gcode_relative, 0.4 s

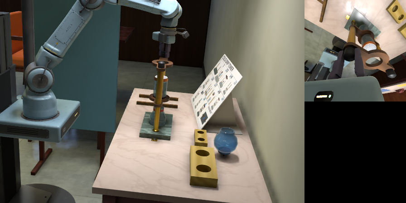R 591 106 315, 0 0 -100, 75 -66 0, 25. Camera 671 -1547 702, -7 94 -35, 99 10 7

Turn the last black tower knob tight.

G91 G1 X-2.0 Y-2.1 Z-0.1 A0.0 B-0.2 C-13.3 S36.7
